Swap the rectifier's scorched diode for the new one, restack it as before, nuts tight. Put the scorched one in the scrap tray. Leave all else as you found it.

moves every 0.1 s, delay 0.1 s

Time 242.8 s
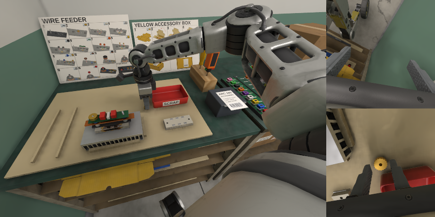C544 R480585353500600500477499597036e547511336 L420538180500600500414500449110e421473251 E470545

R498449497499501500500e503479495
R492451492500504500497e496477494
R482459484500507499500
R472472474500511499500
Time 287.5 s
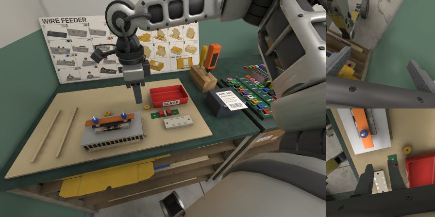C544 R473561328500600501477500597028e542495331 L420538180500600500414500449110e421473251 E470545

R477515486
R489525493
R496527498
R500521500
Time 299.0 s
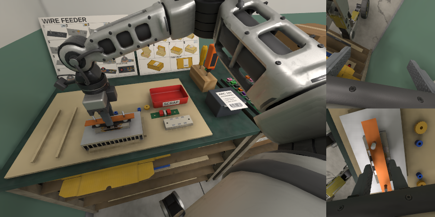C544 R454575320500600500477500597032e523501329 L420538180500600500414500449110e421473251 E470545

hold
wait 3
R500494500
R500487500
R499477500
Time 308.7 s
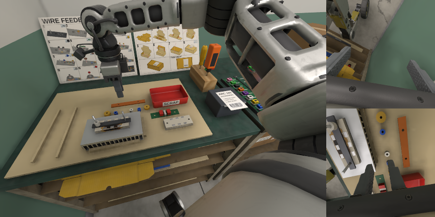C544 R457562339500600500478500597028e527499330 L420538180500600500414500449110e421473252 E470545

R470499455
R472502459
R479511470
R487522482e484506495
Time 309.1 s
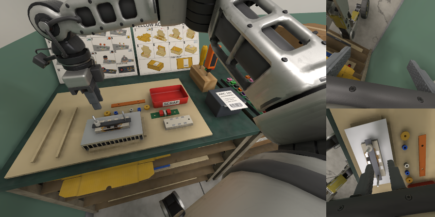C544 R446561322500600500478500597028e517498326 L420538180500600500414500449110e421473252 E470545

R495532492
R499535497
R500528500
R500517500
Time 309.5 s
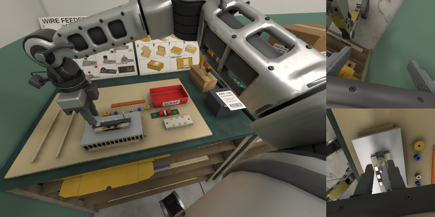C544 R442573317500600500478500597028e512502325 L420538180500600500414500449110e421473252 E470545

R500508500
hold
hold
R500499500500500500472
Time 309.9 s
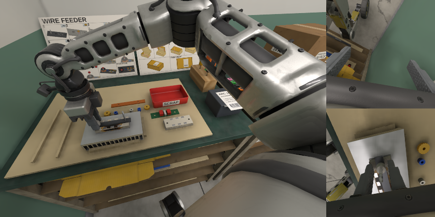C544 R442578317500600500478500597028e512505326 L420538180500600500414500449110e421473251 E470545

hold
hold
hold
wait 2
R500493500
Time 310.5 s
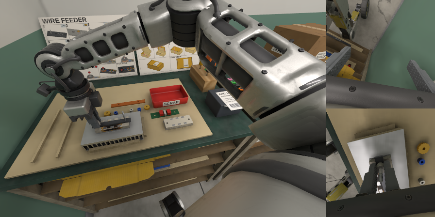C544 R442578317500600500478500597015e512505326 L420538180500600500414500449110e421473251 E470545

R500485500
R500477501
R501472501
R502470504
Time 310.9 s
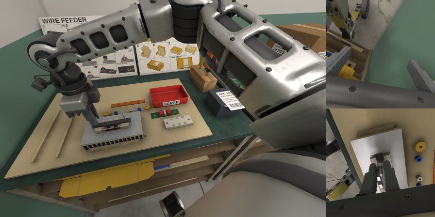C544 R442572317500600500477500597015e512502325 L420538180500600500414500449110e421473252 E470545

R505473511
R511483525
R516494537
R520502546
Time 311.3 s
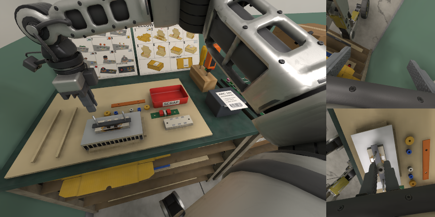C544 R445561322500600500478500597015e516498326 L420538180500600500414500449110e421473252 E470545

R521509548
R518522541e512512509
R513536531
R507547517
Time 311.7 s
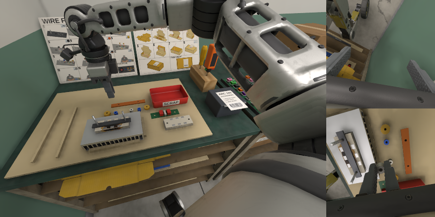C544 R453568343500600500478500597015e524504331 L420538180500600500414500449110e421473251 E470545

R502552506
R500547501
R500538500
R500525500
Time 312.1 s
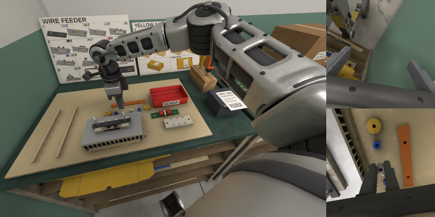C544 R455588346500600500478500597015e523514333 L420538180500600500414500449110e421473251 E470545

R500515499
R500507499
R500502500
hold
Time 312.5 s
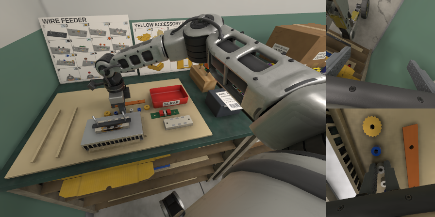C544 R455594346500600500478500597015e522517333 L420538180500600500414500449110e421473251 E470545

hold
R500500500500500500513
hold
hold
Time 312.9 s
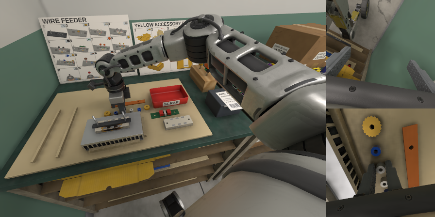C544 R455594346500600500478500597028e522517333 L420538180500600500414500449110e421473251 E470545

hold
R499499500
R499494500
R500486500
R501474500
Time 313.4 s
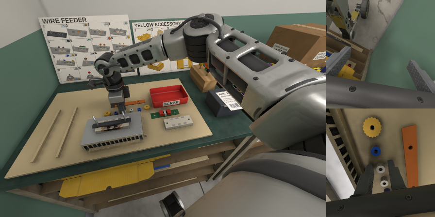C544 R455592346500600500478500597028e522516333 L420538180500600500414500449110e421473251 E470545

R500463500
R500453499
R500450497e503472494
R500454488e503473493
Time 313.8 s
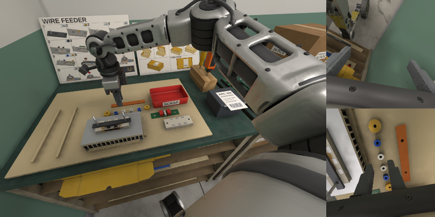C544 R455575346500600500478500597028e524509332 L420538180500600500414500449110e421473251 E470545

R499463477
R498477464
R498489455
R498498455
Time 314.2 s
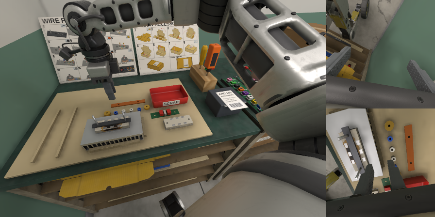C544 R454561334500600500478500597028e526499329 L420538180500600500414500449110e421473252 E470545

R498505462
R499518476
R499530488
R500535496
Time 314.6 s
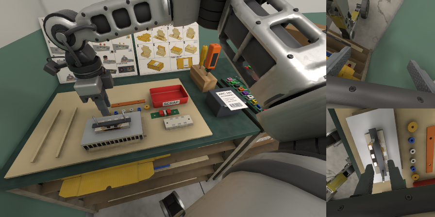C544 R453568320500600500478499597028e524499329 L420538180500600500414500449110e421473252 E470545

R500533499
R500525501
R500516501
R500507500
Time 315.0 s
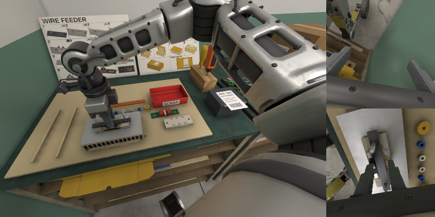C544 R453578320500600500478500597028e522503330 L420538180500600500414500449110e421473251 E470545

hold
R500500500
R500500500500500500472
Re499497499
hold
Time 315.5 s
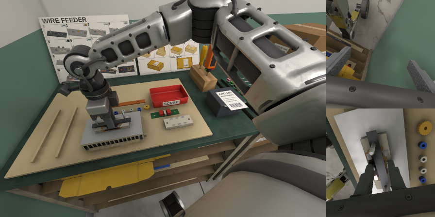C544 R453579320500600500478500597016e522504330 L420538180500600500414500449110e421473251 E470545

hold
hold
hold
R500494500
R500487500
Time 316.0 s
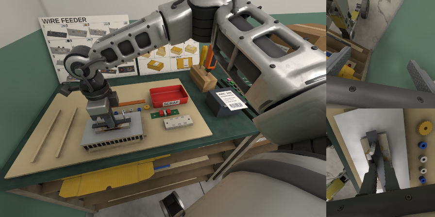C544 R453580320500600500478500597015e522504330 L420538180500600500414500449110e421473251 E470545

R500478501
R500472501
R501469500
R503470499
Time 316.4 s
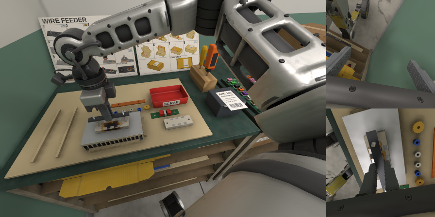C544 R453570320500600500478500597015e523500329 L420538180500600500414500449110e421473251 E470545

R512477499
R523485498
R537493497
R547498496e544493503
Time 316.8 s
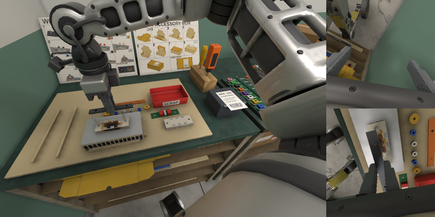C544 R461561319499600500478500597015e529495329 L420538180500600500414500449110e421473251 E470545

R552500496
R553500495
R553500495
R553501496
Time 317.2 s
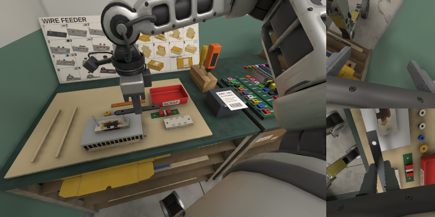C544 R482561317499600500478499597015e550494330 L420538180500600500414500449110e421473251 E470545

R550507496
R546516496e545515491
R535529497e532517494
R522540498
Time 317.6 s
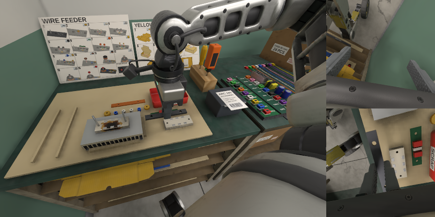C544 R503565316499600500478499597015e572499327 L420538180500600500414500449110e421473251 E470545

R511548499
R504549500
R500542500
R500532500e491510506
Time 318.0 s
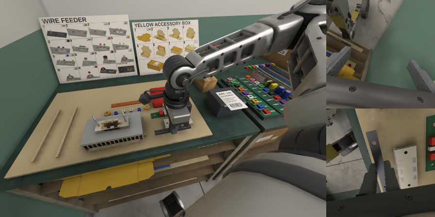C544 R507587315500600500478500597015e574510329 L420538180500600500414500449110e421473251 E470545

R500521500500500500500
R500512500
R500505500
R500501500
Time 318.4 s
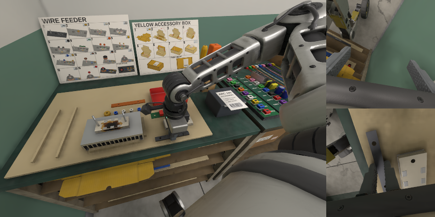C544 R507594315500600500478500597015e572511331 L420538180500600500414500449110e421473251 E470545

hold
hold
R500500500500500500512
hold
hold
